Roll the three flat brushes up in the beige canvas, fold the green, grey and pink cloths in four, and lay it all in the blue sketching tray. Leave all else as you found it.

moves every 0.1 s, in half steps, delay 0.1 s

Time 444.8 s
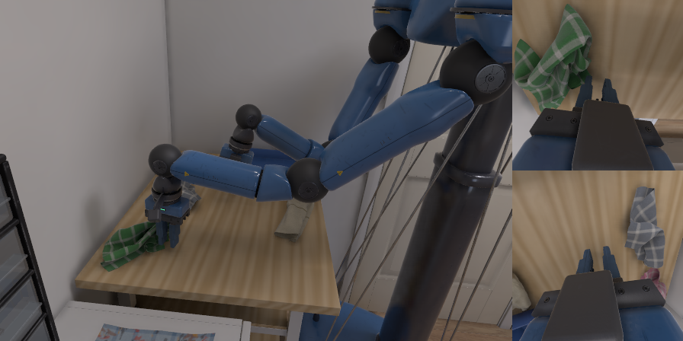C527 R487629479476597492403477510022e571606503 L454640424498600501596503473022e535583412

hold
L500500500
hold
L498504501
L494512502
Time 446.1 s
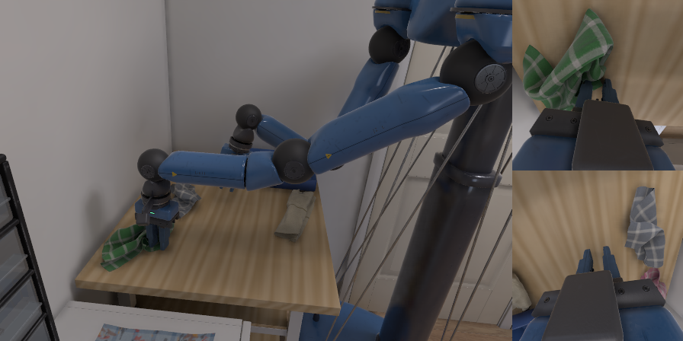C527 R487629479476597492403477510022e571606503 L447644426498600501596502473022e527573414

hold
L500502500
hold
hold
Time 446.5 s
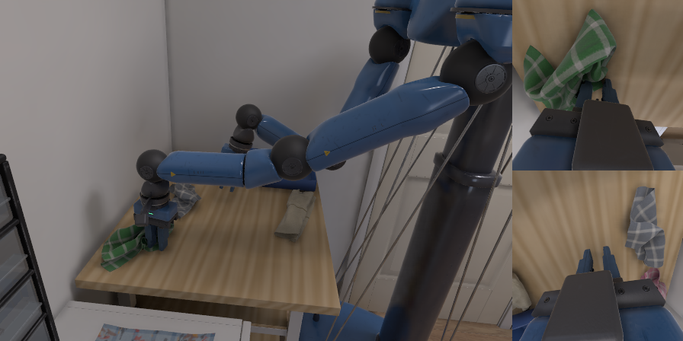C527 R487629479476597492403477510022e571606503 L446645426498600501596503473022e525571414

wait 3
L500504500
hold
hold
L500504500500500500496
hold
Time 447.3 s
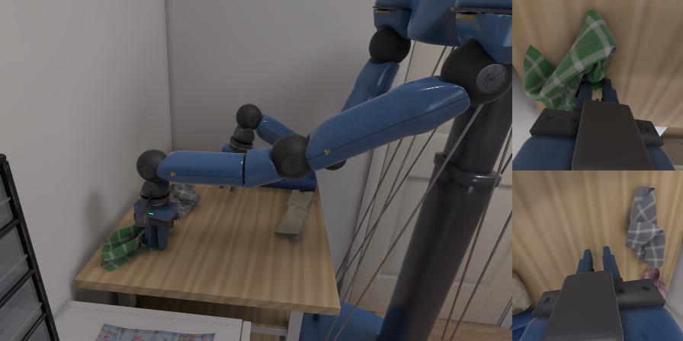C527 R487629479476597492403477510022e571606503 L446645426497600501596503473022e525571414

hold
hold
L500502500500500500497
L498504501
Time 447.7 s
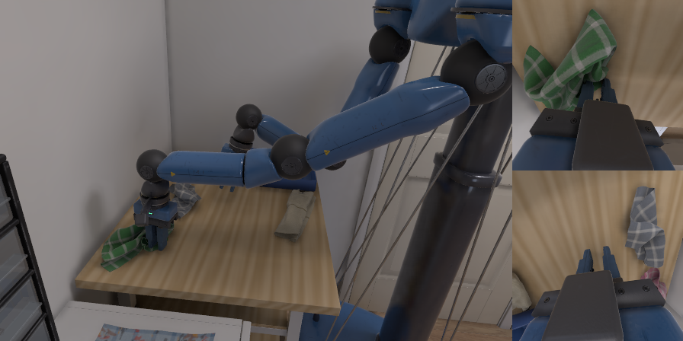C527 R487629479476597492403477510022e571606503 L446645426497600501596503473018e525571414

L498504501500500500497
L498502501
L498504501500500500497
hold
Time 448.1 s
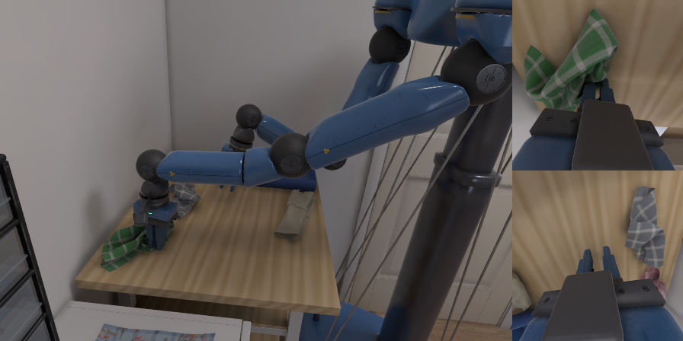C527 R487629479476597492403477510022e571606503 L446645426497600501596503473012e525570414

L498504501500500500497
hold
L498504501500500500504
L498504501
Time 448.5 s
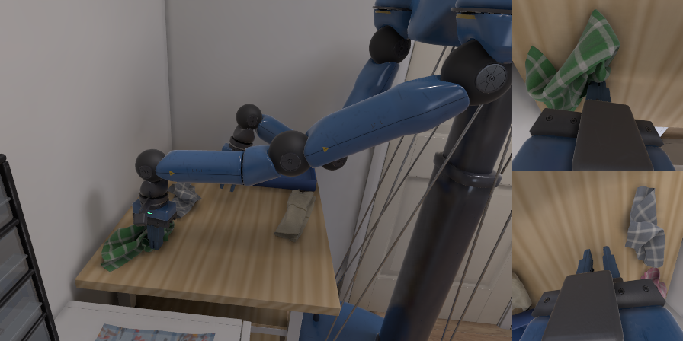C527 R487629479476597492403477510022e571606503 L445645426497600501596503473002e524569414

L498504501
hold
hold
L500506500500500500495
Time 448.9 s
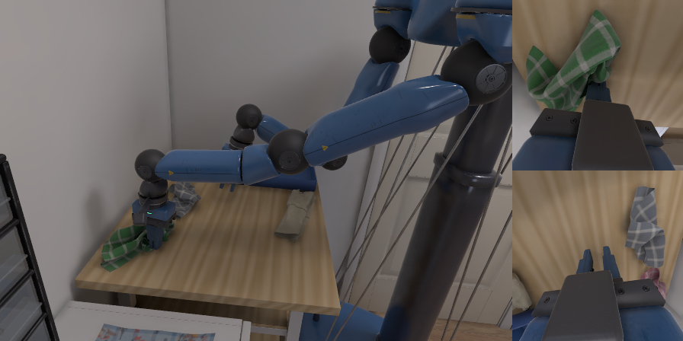C527 R487629479476597492403477510022e571606503 L445645426497600501596503473002e523568414

hold
hold
L500504500
hold
L500506500
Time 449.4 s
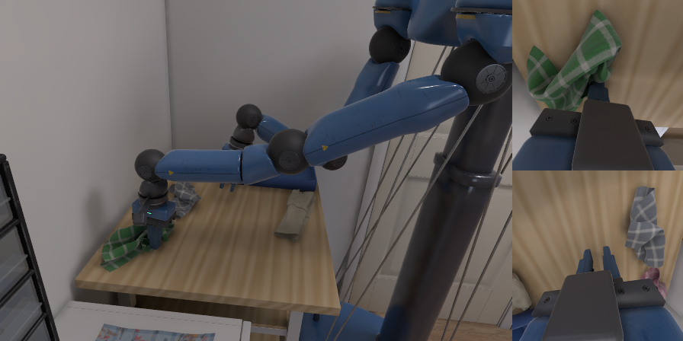C527 R487629479476597492403477510022e571606503 L445645426497600501596503473000e523568415

hold
hold
hold
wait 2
L502494499
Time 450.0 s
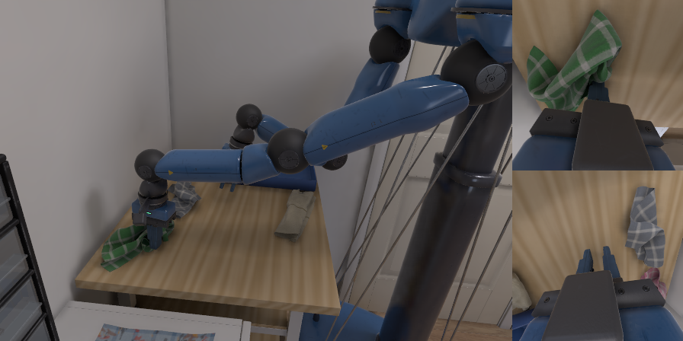C527 R487629479476597492403477510022e571606503 L445645426497600501596503473000e523568415

L506484498
L512480497
L517480495
L519486495
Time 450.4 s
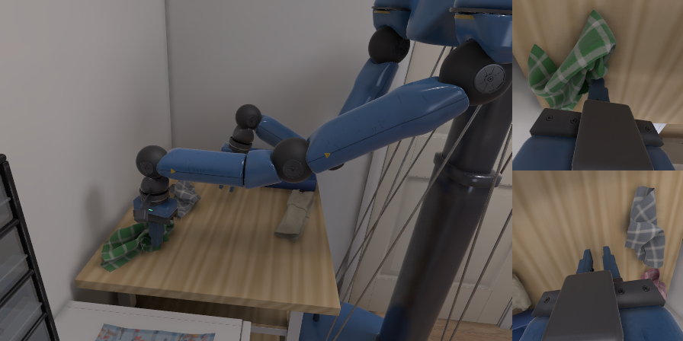C527 R486629479476597492403477510022e570606503 L447642426497600501596503473000e526572414

L517490495
L510496497
hold
hold
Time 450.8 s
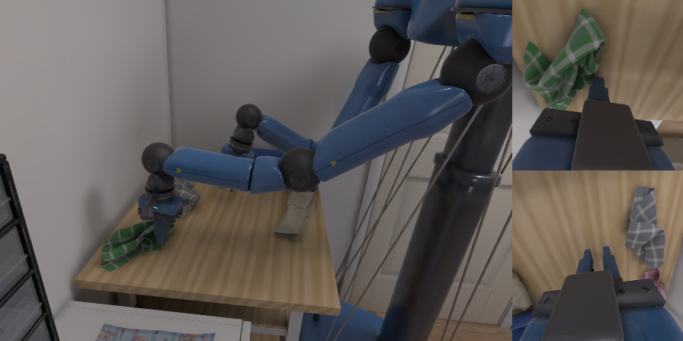C527 R487629479476597492403477510022e570606503 L449640425497600501596503473000e530578413

L498504499501502498500
L497510497501504496500
L493512496499504496500
L493512496498504499500
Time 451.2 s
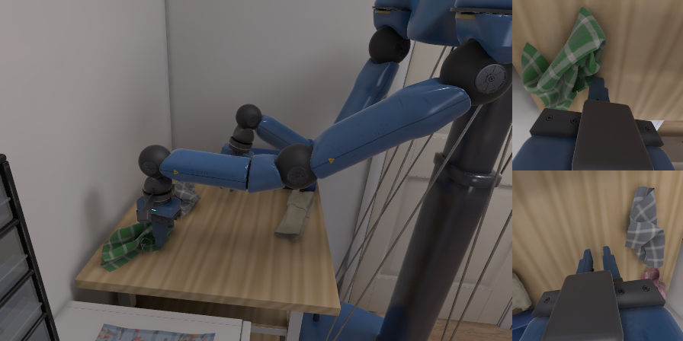C527 R487629479476597492403477510022e571606503 L449642425499600501596501472000e528576413

L493512498
L496512501500502500500
L497506503
L497504503
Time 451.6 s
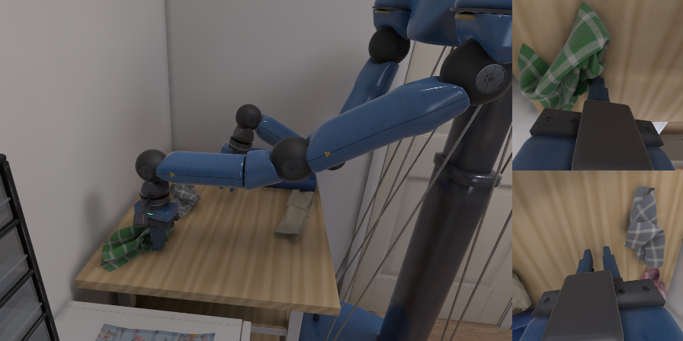C527 R487629479476597492403477510022e571606503 L447644425500600500595500470000e526572413

hold
hold
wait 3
L500502500
hold
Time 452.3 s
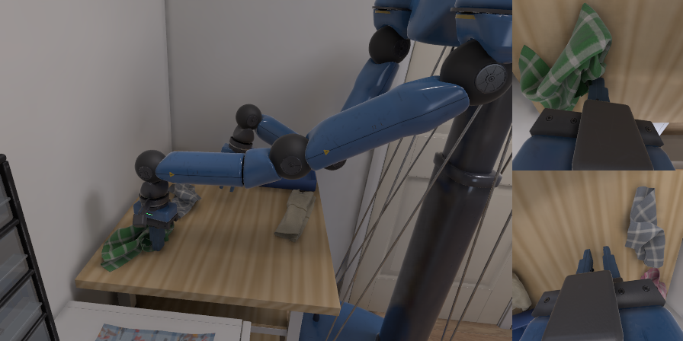C527 R487629479476597492403477510022e571606503 L447645425500600500595500470000e525570414

L504502499
L510502499
L519502501
L530502503
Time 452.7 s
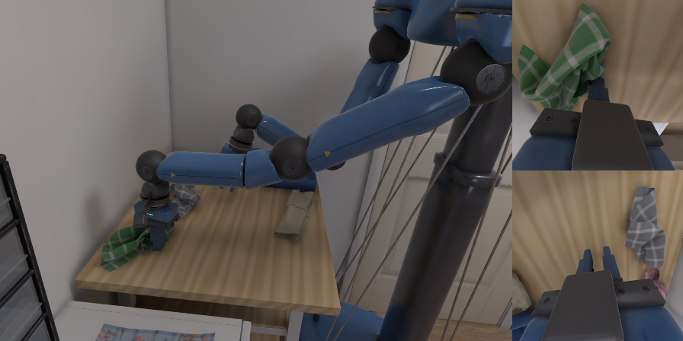C527 R487629479476597492403477510022e571606503 L448645425500600500595500470000e526572414

L540502504
L547504504
L551504505
L553504505
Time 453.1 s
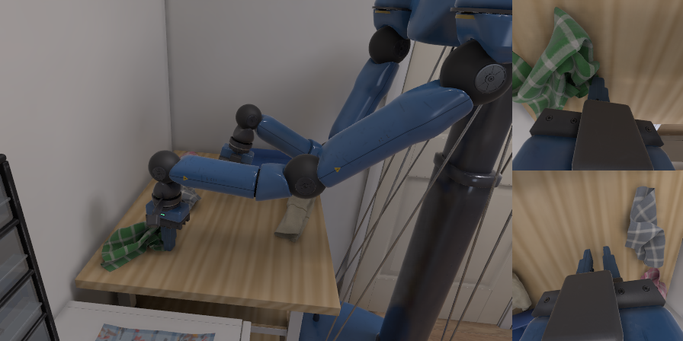C527 R487629479476597492403477510022e570606503 L455645426499600500595501470000e535583413

L549504504
L544506503
L536506503
L526506504
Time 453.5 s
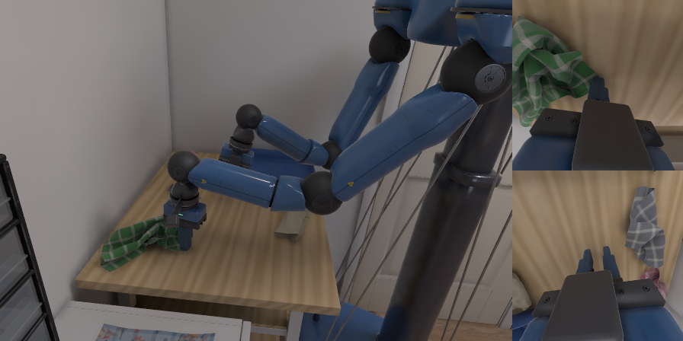C527 R487629479476597492403477510022e571606503 L465645426499600500595501470000e544592413

L515506502
L508506500
hold
hold
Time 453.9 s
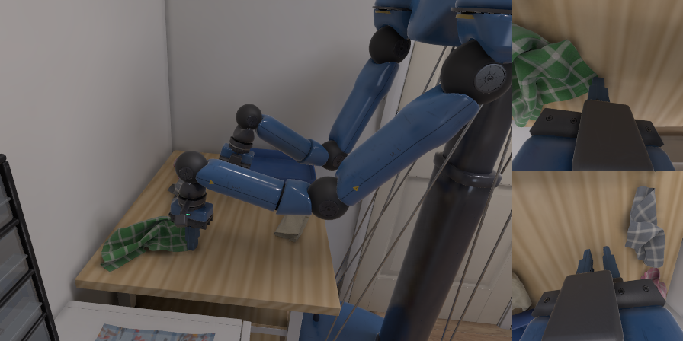C527 R487629479476597492403477510022e571606503 L469645427499600500595501470000e547594413

L504506499
L512504497
L523504494499504498500
L533504491499506498500
L539504490499506498500
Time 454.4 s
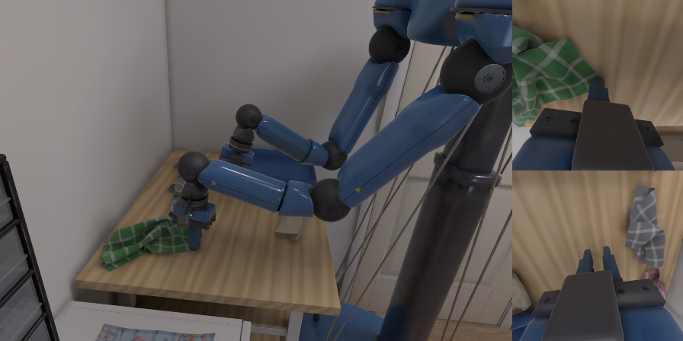C527 R487629479476597492403477510022e571606503 L471645426500600500595501469000e549595412

L546504486499508498500
L550504485499510498500
L552504484499510498500
L552504484499510498500
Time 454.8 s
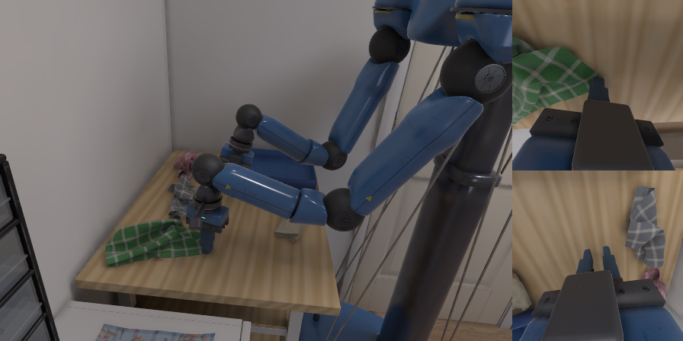C527 R487629479476597492403477510022e571606503 L480645424500600500593500463000e557601410

L552504484499510498500
L548504487499510498500
L543504489499508498500
L536504488499506498500
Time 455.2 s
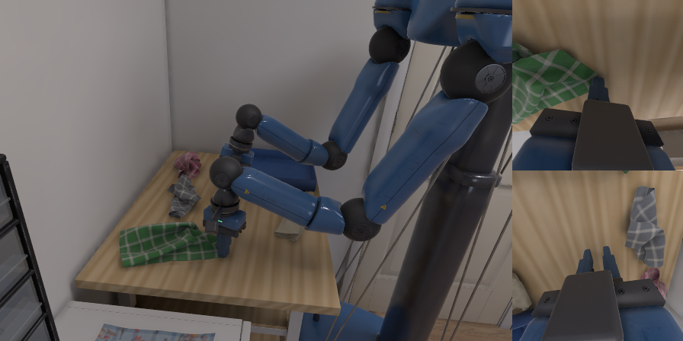C527 R487629479476597492403477510022e571606503 L491645421500600500590500456000e567605408

L527504491499504498500
L517504495499504498500
L510504497
hold
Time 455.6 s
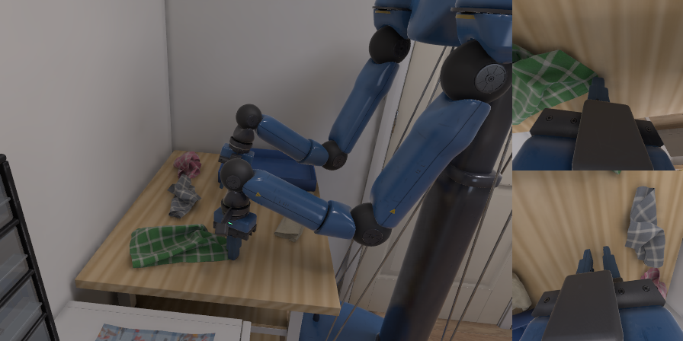C527 R487629479476597492403477510022e571606503 L496645419500600500588500453000e572607407

hold
L502496499500500500500
L502488499500500500512
L497488503
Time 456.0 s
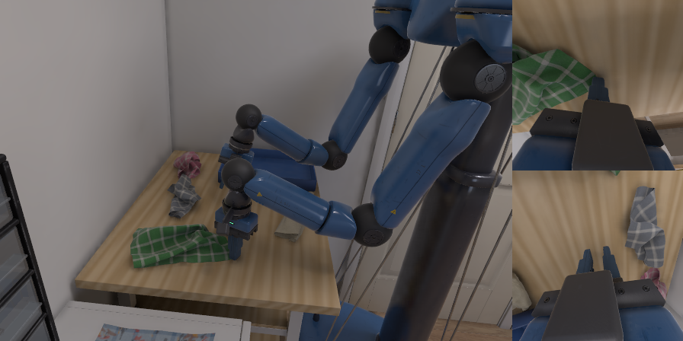C527 R487629479476597492403477510022e571606503 L497644419500600500588500453000e572607407

L491494506500500500524
L489498507
L489500505
hold
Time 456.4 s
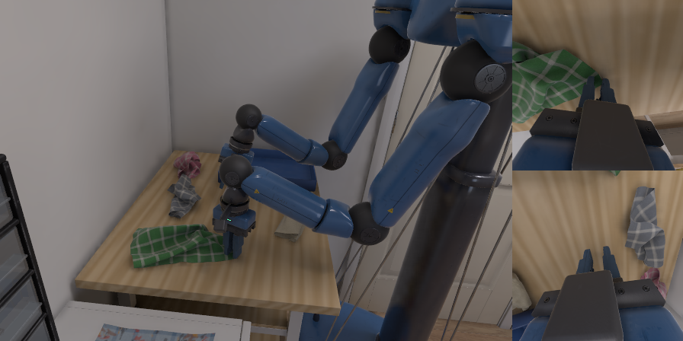C527 R487629479476597492403477510022e571606503 L495643420501600500588499453022e571606408

L498498501
hold
hold
hold
hold
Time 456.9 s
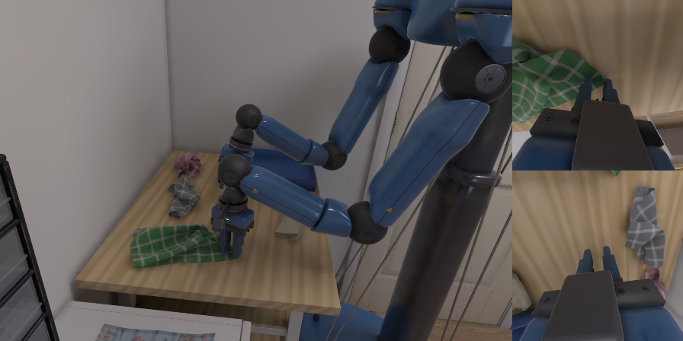C527 R487629479476597492403477510022e571606503 L494643420501600500588499453024e570606408

L498504501
L497508503
L497508503
L497506503
hold
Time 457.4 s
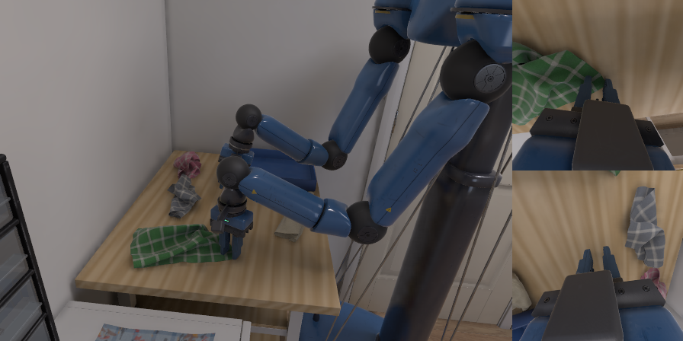C527 R487629479476597492403477510022e571606503 L494644421501600500588499453024e570606408

hold
L500500500
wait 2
L500502500
hold
L500502500
L500504500
hold
L500504500500500500496
hold
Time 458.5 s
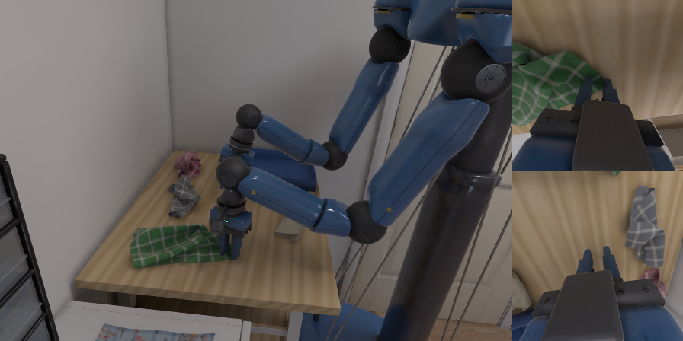C527 R487629479476597492403477510022e571606503 L493645421500600500588500453024e569606408

L500502500500500500496
hold
L500504500500500500496
L498504501
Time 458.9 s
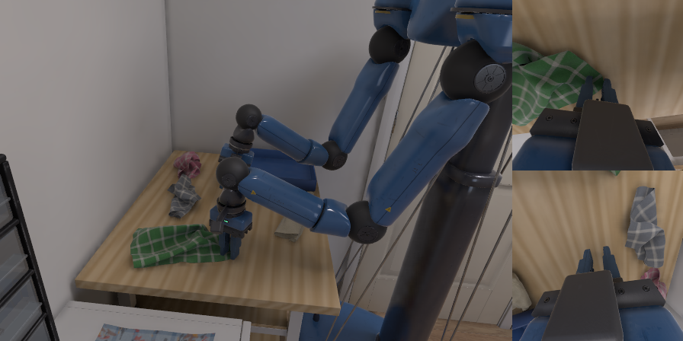C527 R487629479476597492403477510022e571606503 L493645421500600500588500453016e569606408

L498502501500500500497
hold
L498504501500500500496
hold
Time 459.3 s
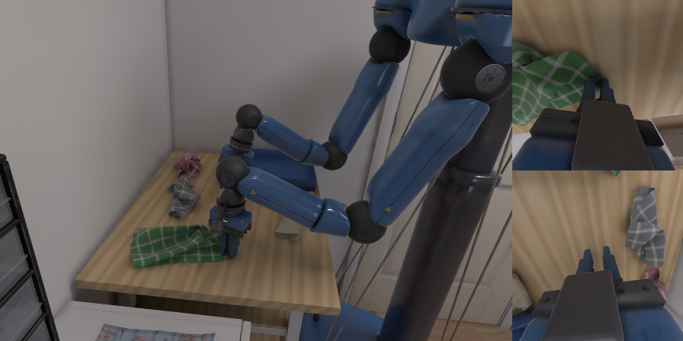C527 R487629479476597492403477510022e571606503 L493645421500600500588500453009e569606408

L499502502499500498497
hold
L498504501500500500506
hold
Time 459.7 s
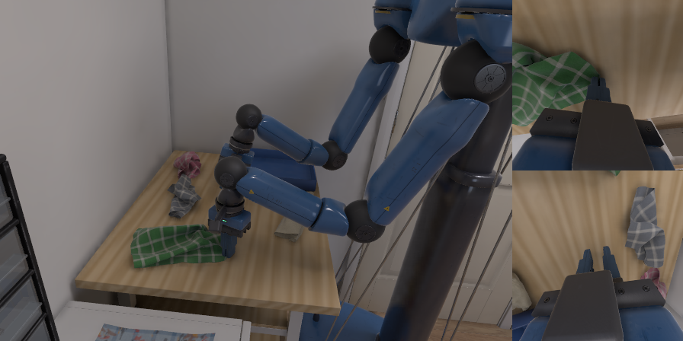C527 R487629479476597492403477510022e571606503 L492645422501600500588499453002e568606409

hold
hold
L500504500500500500497
hold
hold
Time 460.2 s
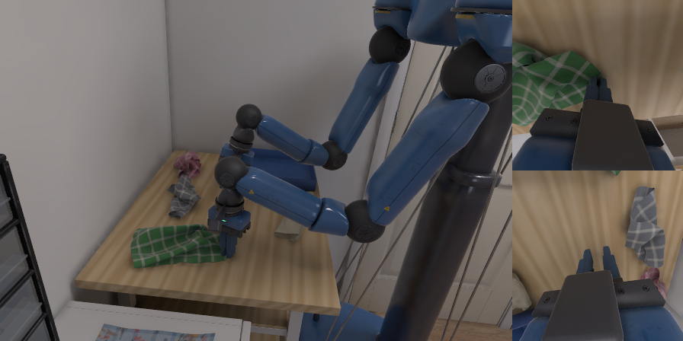C527 R487629479476597492403477510022e571606503 L492645422500600500588500453006e568606409

L498502501500500500506
hold
L500504500500500500507
hold
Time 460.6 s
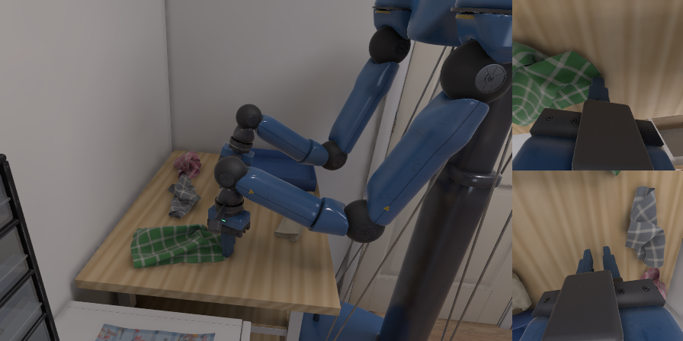C527 R487629479476597492403477510022e571606503 L492645422500600500588500453000e568606409

hold
hold
hold
hold
hold
hold
hold
hold
hold
hold
hold
L502506499
hold
L502504499
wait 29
L502504499499500498495
hold
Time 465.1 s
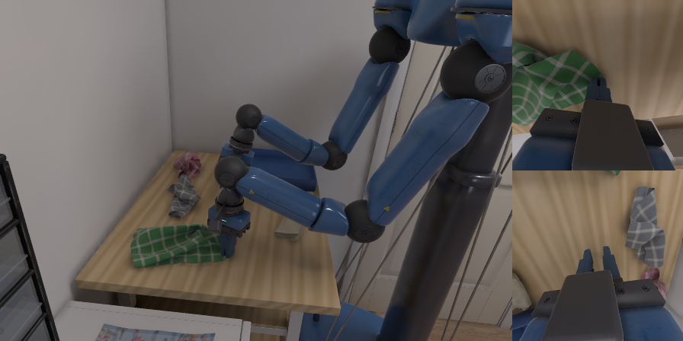C527 R487629479476597492403477510022e571606503 L492645422500600500588500453004e568606409

hold
hold
hold
hold
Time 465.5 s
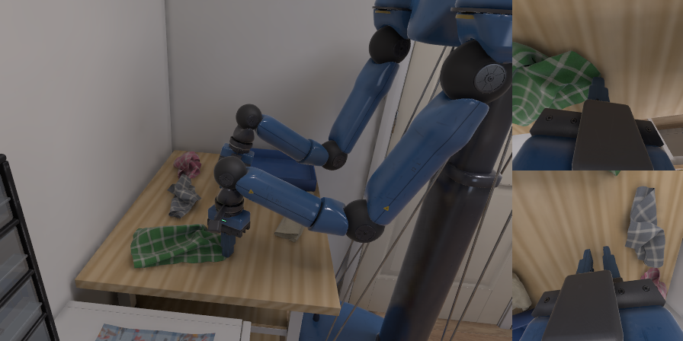C527 R487629479476597492403477510022e571606503 L492645422500600500588500453000e568605409

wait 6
L500496500
L498488501
L496482501
L499482502501500502500
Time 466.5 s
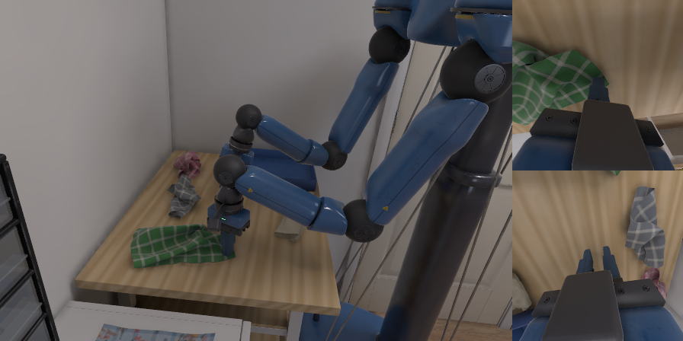C527 R487629479476597492403477510022e571606503 L492643422501600500588499453000e568605409

L501490502
hold
hold
hold
L499500498500492500510
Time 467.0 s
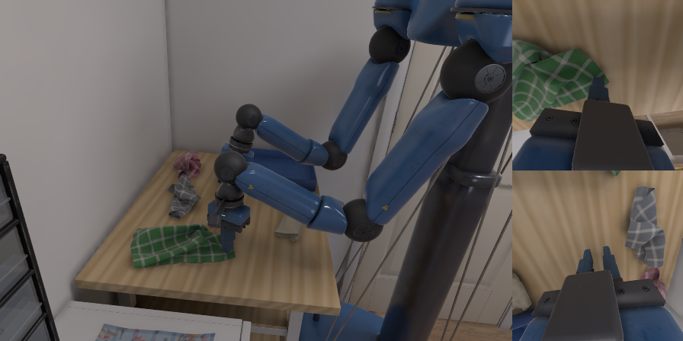C527 R487629479476597492403477510022e571606503 L492642422500600500588500453000e567605409

L499500498500484500508
L499500498500480500500
L499498498500476500510
L499500498500472500500
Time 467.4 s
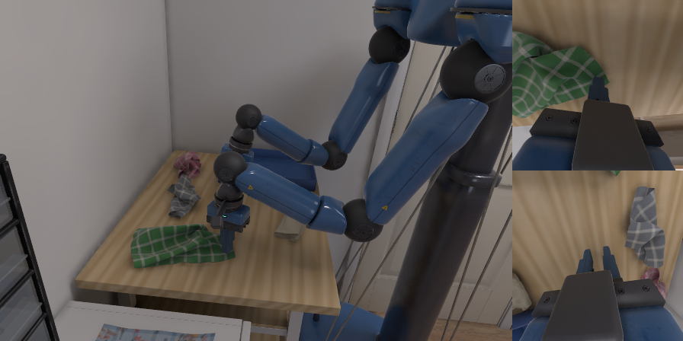C527 R487629479476597492403477510022e571606503 L491642422500600500592500462000e567605409

L499500498500470500506
L499500498500468500500
L499500498500468500503
L499502498500468500500
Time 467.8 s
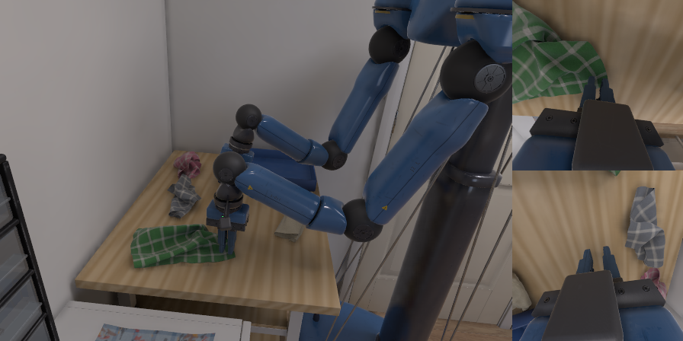C527 R487629479476597492403477510022e571606503 L491642421500600500599500484012e567605409

L501502498500468500504
L501502498500468500500
L499502498500470500503
L499502498500472500500
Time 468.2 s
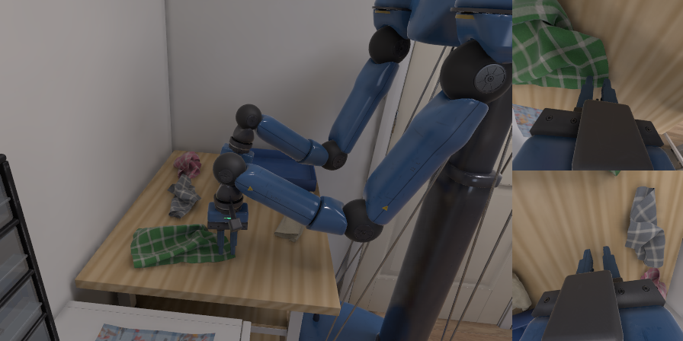C527 R487629479476597492403477510022e571606503 L491642421500600500600500508019e567605408

L499500498500476500503
L499502498500480500500
L500502500500482500503
L500502500500488500500
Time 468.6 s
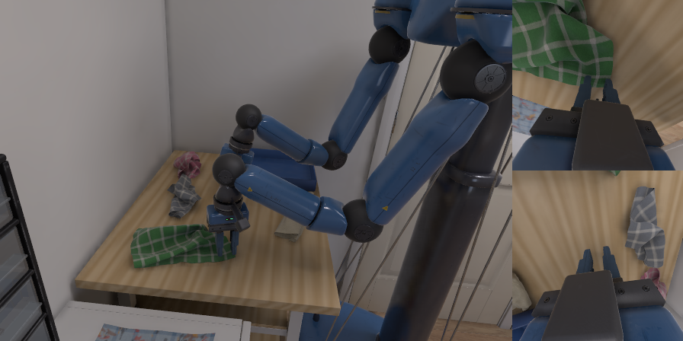C527 R487629479476597492403477510022e571606503 L491643420500600500596500527025e567605408

L500502500500494500500
L500504500500496500500
L500506500
L502508499
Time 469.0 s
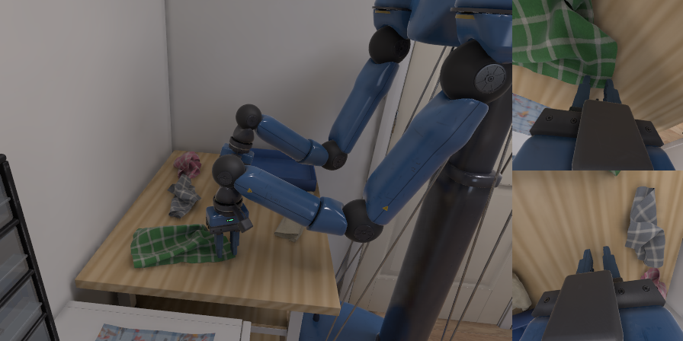C527 R487629479476597492403477510022e571606503 L491643420500600500594500534028e567605408

L502506499
L500504500
hold
hold
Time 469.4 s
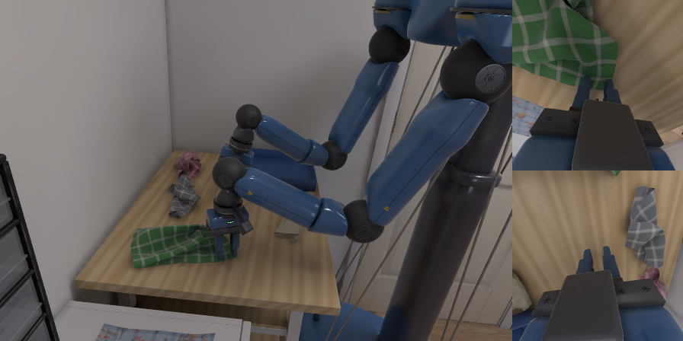C527 R487629479476597492403477510022e571606503 L491645420500600500594500534028e568605408

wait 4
L500502500
hold
hold
L500502500500500500495
hold
L498502499500500500490
L496502499
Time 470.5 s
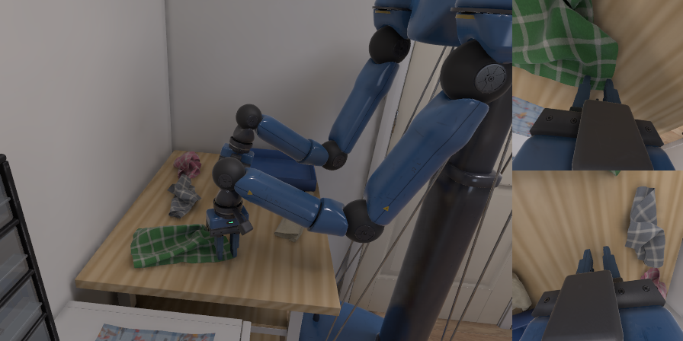C527 R487629479476597492403477510022e571606503 L491645420500600500594500534020e568605408

L496504499502500499497
hold
L498502499500500500497
L495502497
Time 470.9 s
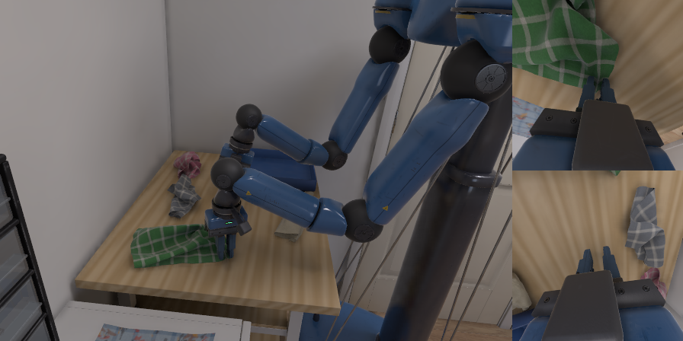C527 R487629479476597492403477510022e571606503 L490645420500600501594500534012e567605408

L495504497500500500497
hold
L498504499500500500497
L496502499
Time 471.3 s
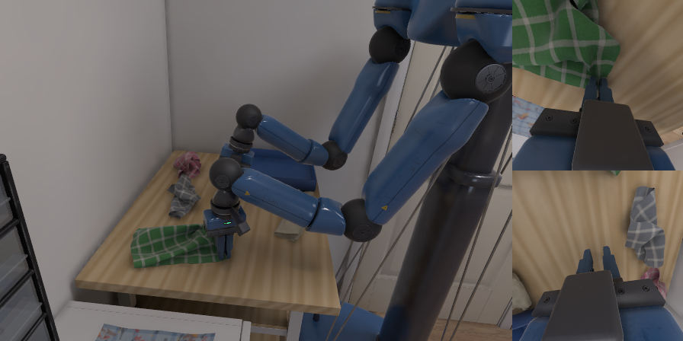C527 R487629479476597492403477510022e571606503 L490645420500600500594500534003e566605408

L496502499500500500504
L498504499
L498504499500500500495
hold
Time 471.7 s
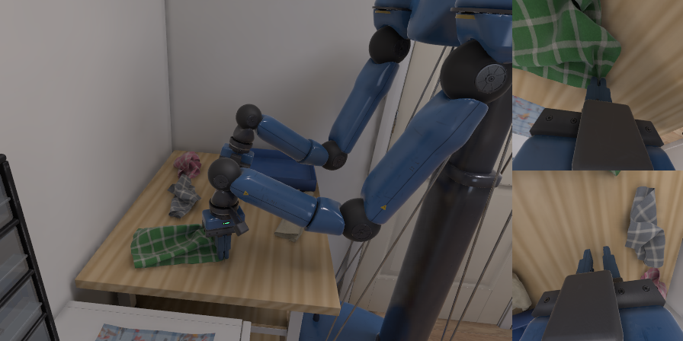C527 R487629479476597492403477510022e571606503 L489645420500600500594500534004e566605408

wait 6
L499506498
hold
hold
R499496496493502496500 L496490499500502506500
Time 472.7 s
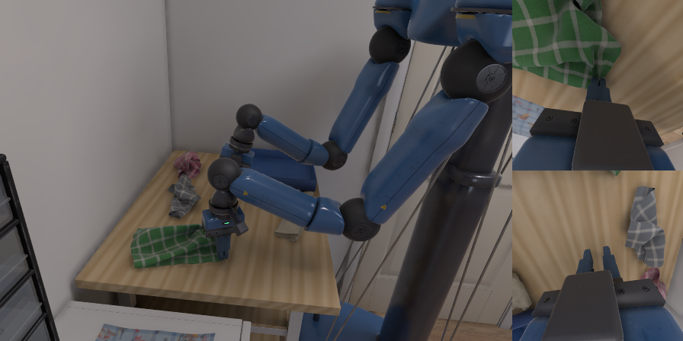C527 R487629479476597492403477510022e571606503 L489645420500600500594500534002e565604408

R497492495486504493500 L492474500501506512500
R497488495479506491500 L490458501502508516500
R498486494474508488500 L488446501501508520500
R498484494472510487500 L486436502500510523500
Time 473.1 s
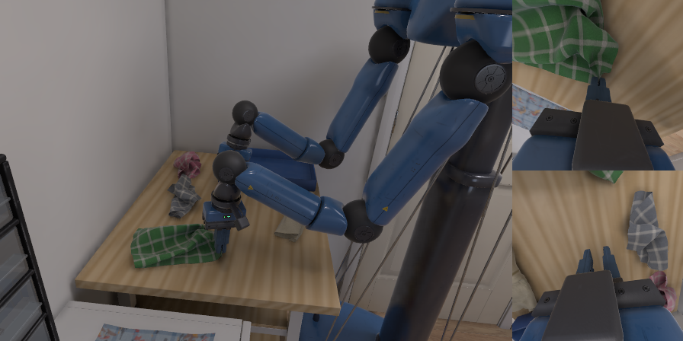C527 R486627478481596481403484516022e568605504 L487638419491600501595508530002e567605408

R500484492472510487500 L484432502500510525500
R497486490474508488500 L484432502502510524500
R498486492477508490500 L484432500502510524500
R498488492481506497500 L484432500500510525500
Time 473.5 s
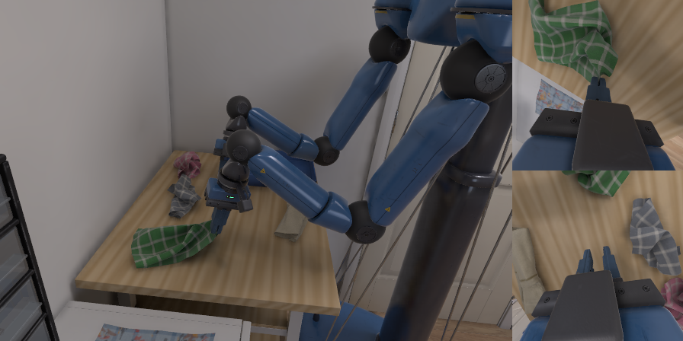C527 R486624476488592463403498525022e565604506 L483623420473596504594526522002e568606408

R498490492482504503500 L484432500500508525500
R498488492483504505500 L484428500499506527500
R496488491483504507500 L482422501499506527500
R495490489483504507500 L480418501499506529500
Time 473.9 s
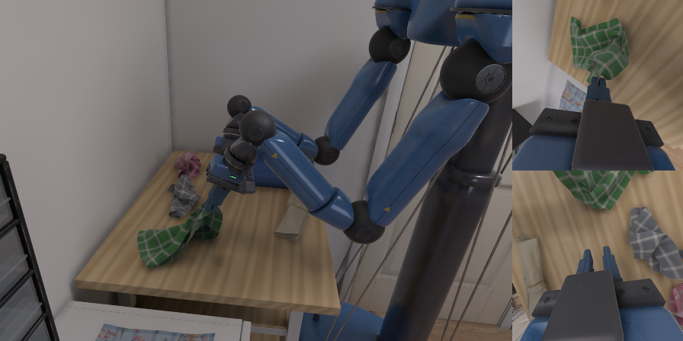C527 R485621474486586451404500528022e565604508 L480608420455589505588544517002e568606408

R497490488483504507500 L478416502498508532500
R497490488483504507500 L480414501498508532500
R497490490485504504500 L482414501499508529500
R497490490485504504500 L482418501499506529500
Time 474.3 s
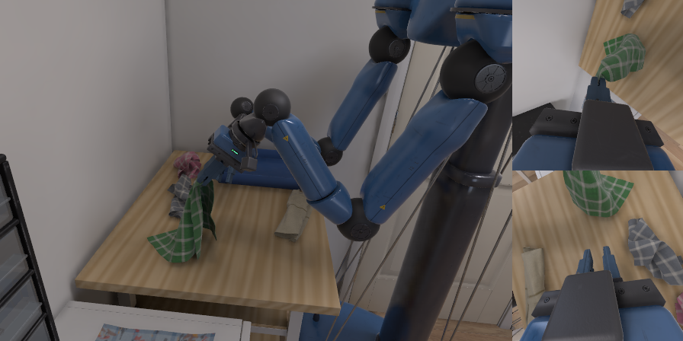C527 R484619472480578441405500531022e569606509 L475589420436576507577563512002e565604408

R497492490487502505500 L482422501499506529500
R497492490489502505500 L484428502498506525500
R498492492488502503500 L484434502500506523500
R498494494490502503500 L488446501501504520500
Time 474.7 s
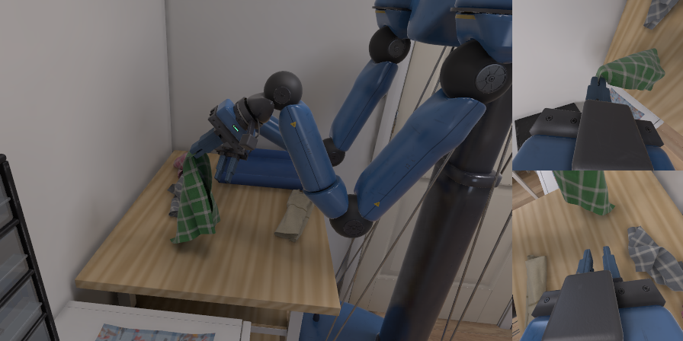C527 R484617469477571434406500533022e571606510 L471572421422562510563577508002e561602408

R498496494492502502500 L490456501500504516500
R500496494 L494468500499502511500
R501498496498500501500 L496480499500502506500
R499498498499500502500 L498490501
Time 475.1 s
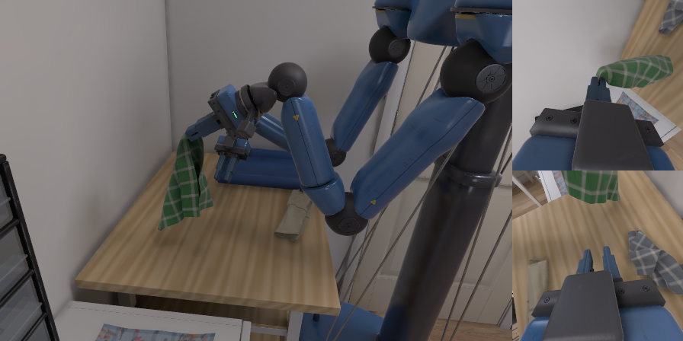C527 R483616468475568431406501534022e572607510 L469564420417554512555583506002e558601408

R500500500 L500496500501500502500
hold
hold
hold
